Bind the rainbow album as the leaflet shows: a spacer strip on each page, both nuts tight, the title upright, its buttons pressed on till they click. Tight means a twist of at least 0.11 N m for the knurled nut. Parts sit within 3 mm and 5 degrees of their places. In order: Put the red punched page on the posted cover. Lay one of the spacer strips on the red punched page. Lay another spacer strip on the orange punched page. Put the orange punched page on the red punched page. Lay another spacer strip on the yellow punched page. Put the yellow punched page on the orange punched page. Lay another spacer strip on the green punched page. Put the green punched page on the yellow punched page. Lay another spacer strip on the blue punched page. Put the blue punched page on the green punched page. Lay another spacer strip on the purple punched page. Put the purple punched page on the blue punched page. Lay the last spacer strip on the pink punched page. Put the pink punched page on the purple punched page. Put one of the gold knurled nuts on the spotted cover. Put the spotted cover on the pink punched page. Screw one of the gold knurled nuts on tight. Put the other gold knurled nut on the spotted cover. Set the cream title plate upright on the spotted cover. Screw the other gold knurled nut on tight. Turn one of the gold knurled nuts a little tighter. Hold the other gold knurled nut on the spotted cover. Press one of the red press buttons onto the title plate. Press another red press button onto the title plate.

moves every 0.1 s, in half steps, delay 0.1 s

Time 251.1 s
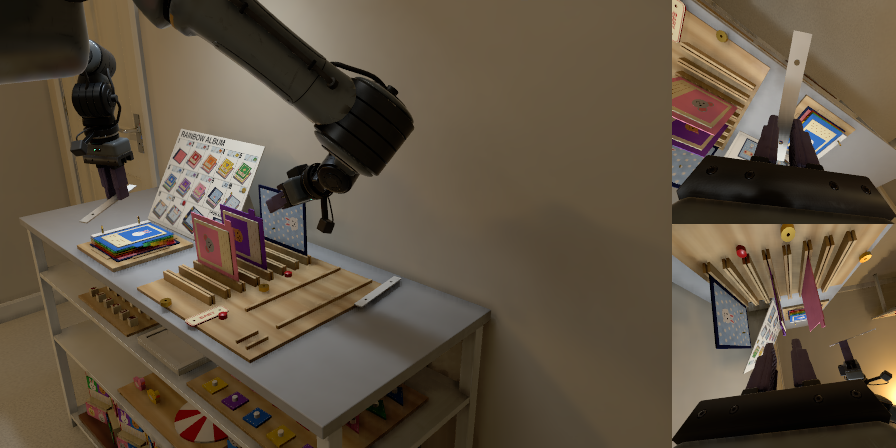C520 R465592526437548561431501428023e507529416 L376588540505599511407501536019e305495541

R486544521500498500500
R487536517
R491530513
R493524511
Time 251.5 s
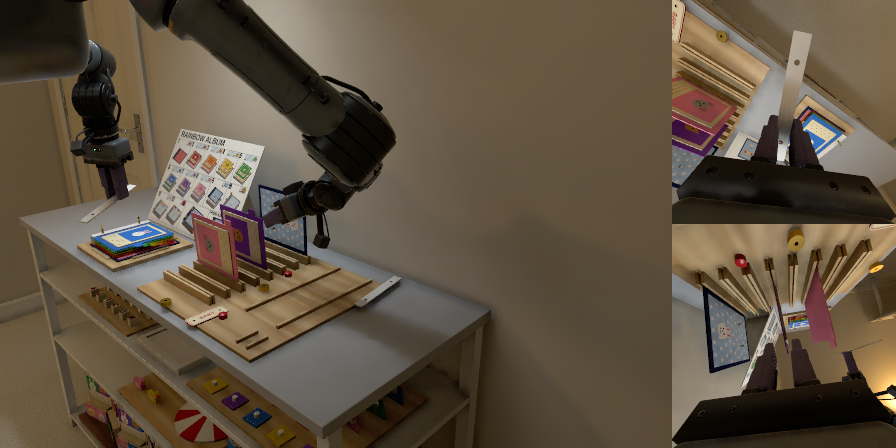C520 R462600530436548560432501427023e503533422 L376588540505599511407501536019e305495541

R495516506
R496510502
hold
hold
